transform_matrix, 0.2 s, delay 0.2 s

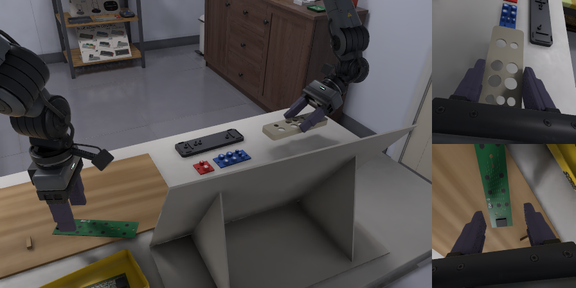R 254 -402 818, 3 4 -100, 63 -78 -1, 58. L 426 181 823, -33 -75 -57, -92 40 0, 55. Base. Camera 763 -655 1316, -49 68 -55, 80 60 3
right matrix: 0.779 0.626 0.029 0.254 0.625 -0.780 0.039 -0.402 0.047 -0.012 -0.999 0.818; gripper: 0.058
left matrix: -0.228 -0.917 -0.326 0.426 -0.524 0.398 -0.753 0.181 0.821 -0.001 -0.571 0.823; gripper: 0.055
base: 0.000 0.000 0.000

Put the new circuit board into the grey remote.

right matrix: 0.989 0.150 0.001 0.246 0.150 -0.989 -0.001 -0.398 0.001 0.001 -1.000 0.818
left matrix: -0.228 -0.918 -0.326 0.426 -0.526 0.398 -0.752 0.181 0.819 0.000 -0.573 0.824; gripper: 0.045
